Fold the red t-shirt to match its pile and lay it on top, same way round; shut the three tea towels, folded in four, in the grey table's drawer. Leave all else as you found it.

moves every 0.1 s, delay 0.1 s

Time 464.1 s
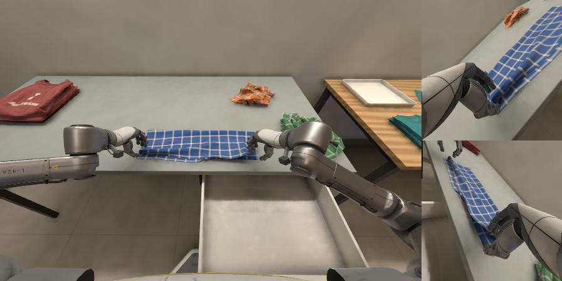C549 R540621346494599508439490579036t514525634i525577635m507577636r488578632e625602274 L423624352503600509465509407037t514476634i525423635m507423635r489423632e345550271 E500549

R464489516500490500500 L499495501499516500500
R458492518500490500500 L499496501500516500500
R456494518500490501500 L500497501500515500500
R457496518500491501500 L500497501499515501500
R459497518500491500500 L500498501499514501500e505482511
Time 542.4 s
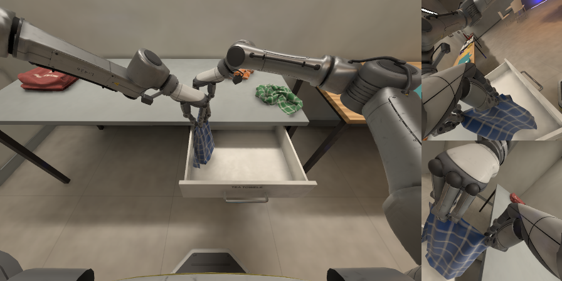C549 R487595385485599502402485512000t517539635i525554636m506554636r488552631e589546329 L486595354514599500401514501000t516462635i524448635m506446635r489449632e392506317 E500549

R504524498t502520493e497513501 L504524498500500501500t502479493
R505522498501499500500t502520493 L506522498500500501500t502479493
R509520499t502520493 L510520498t502479493
R514520499500500500500t502520493 L514520498501499501500t502479493
R518518499t502520493 L518518499501500501500t502479493
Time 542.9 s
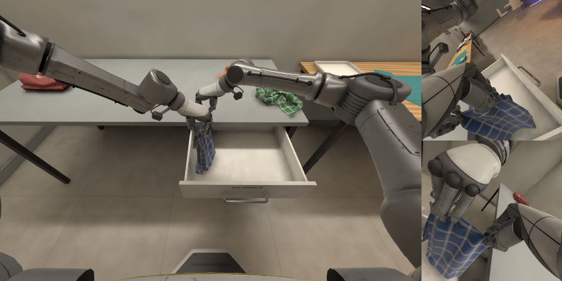C549 R490607384485599502402485510000t517539635i525554636m506554636r488552631e590552329 L489608354512599499401512501000t516462635i524448635m506446635r489449632e395513322 E500549

R521517499t502520493 L521517499500500501500t502479493
R523517499t502520493 L523516499500500501500t502479493
R525517499t502520493 L524517499t502479493
R525517499t502520493e511510493 L525517498501500501500t502479493
R525517499t502520493e511508493 L525517499t502479493
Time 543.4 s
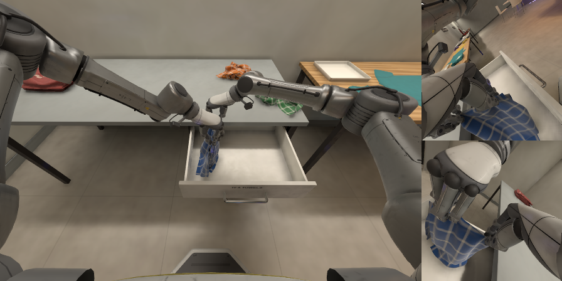C549 R502618384485599502402485510000t517539635i525554636m506554636r488552631e598559324 L501618354510600499400510501000t516462635i524448635m506446635r489449632e408522330 E500549

R523516499t502520493 L524516498501500501500t502479493
R522517499t502520493 L522517499500499501500t502479493
R520517499t502520493 L521517499500500501500t502479493
R520518499500500500500t502520493 L520517499501500501500t502479493
R520517499t502520493 L519517498501500501500t502479493
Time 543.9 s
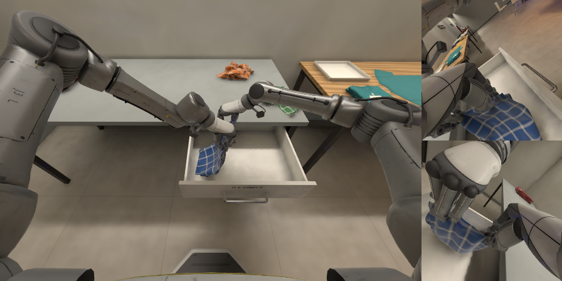C549 R513627384485599502402485510000t517539635i525554636m506554636r488552631e603563320 L512627354507600499400507501000t516462635i524448635m506446635r489449632e418527333 E500549

R520517499500500501500t502520493 L519517498500500501500t502479493
R519517499t502520493 L520517499500500501500t502479493
R519517499t502520493 L521517499t502479493
R520518499t502520493e503509495 L520517499501499501500t502479493
R520518499t502520493e503509494 L519517499501499501500t502479493
